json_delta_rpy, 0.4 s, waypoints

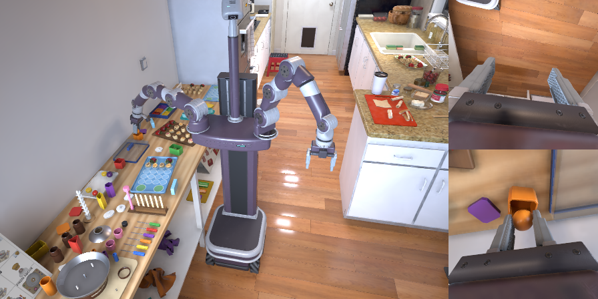R -184 -739 77, 0 -26 -96, 100 0 0, 34. L 295 457 293, 0 0 -100, 0 100 0, 94. Base. Camera 1411 318 1154, -79 -21 -58, -23 97 -5

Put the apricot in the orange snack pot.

{"right": {"position": {"x": -0.2, "y": -1.4, "z": -12.4}, "rotation": {"roll": -0.2, "pitch": 0.4, "yaw": -0.2}, "grip": 0.34}, "left": {"position": {"x": 0.0, "y": -0.4, "z": 0.3}, "rotation": {"roll": 0.1, "pitch": 0.0, "yaw": 0.0}}, "base": {"forward": 0.0, "left": 0.1, "turn_left": 0.0}}
